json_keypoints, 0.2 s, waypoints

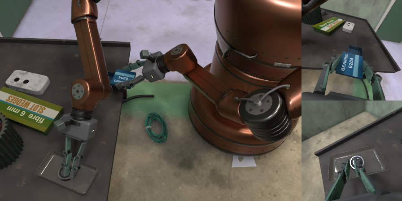R 754 -410 34, 68 8 -73, 13 -99 0, 16. L 356 -446 74, 19 -80 -57, -97 -23 1, 80. Camera 951 -13 861, -54 -29 -79, -47 88 0
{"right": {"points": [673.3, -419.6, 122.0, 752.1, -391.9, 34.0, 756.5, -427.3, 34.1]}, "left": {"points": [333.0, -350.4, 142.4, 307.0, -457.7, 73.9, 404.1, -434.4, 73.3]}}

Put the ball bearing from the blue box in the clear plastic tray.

{"right": {"points": [673.1, -420.3, 120.1, 752.9, -400.4, 32.2, 755.4, -420.2, 32.3]}, "left": {"points": [332.8, -350.3, 142.5, 308.3, -457.3, 73.9, 402.7, -434.7, 73.5]}}
